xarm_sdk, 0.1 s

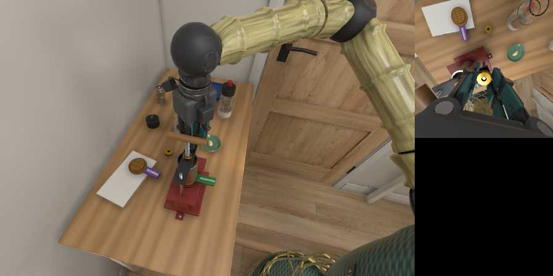R 671 -55 215, 0 0 -100, -35 -94 0, 26. Camera 489 228 628, 28 -56 -78, -85 -52 7
arm.set_servo_cartesian([670.5, -55.0, 214.6, 179.9, -0.2, -20.3])
arm.set_gripper_position(199)

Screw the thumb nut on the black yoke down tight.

arm.set_servo_cartesian([670.8, -56.5, 214.6, 180.3, -0.6, -47.3])
arm.set_gripper_position(0)
